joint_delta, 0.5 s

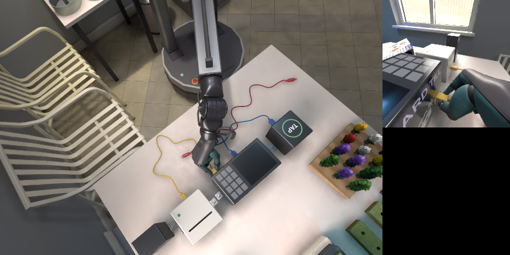R joints 26 89 294 -19 -45 74, 885 -424 46, 54 11 -84, 16 -99 -2, 0, tips 17 38 122, 16 63 122, 7 32 69, -8 28 64, -17 31 56. Torso joints 570. Base. Camera 1013 -484 906, -34 8 -94, 49 87 -10

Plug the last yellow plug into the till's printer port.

R500500500501500499500t502529484i506469488m500500500r500500499l501500501 B500500500
